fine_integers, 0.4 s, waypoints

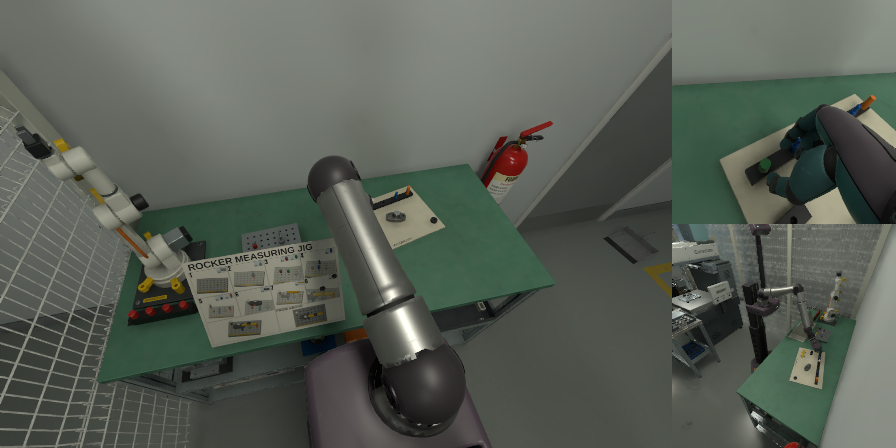R 710 -57 77, 22 27 -94, 77 -64 0, 20, tips 15 22 124, 15 71 125, 6 43 75, -10 40 66, -21 39 60. Base. Head -11 53. Camera 17 139 927, 59 -12 -80, -20 -98 0
70983,-5701,7726,-26702,-12606,-4715,1979,1486,2239,12386,1516,7116,12526,620,4320,7453,-984,4049,6606,-2137,3864,5986,0,0,0,-2000,9197

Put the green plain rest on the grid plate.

71247,-5519,6929,-26725,-12570,-4728,1876,1486,2339,12386,1516,6916,12526,616,4317,7408,-992,4026,6529,-2115,3860,5987,1,-4,0,-2000,9191
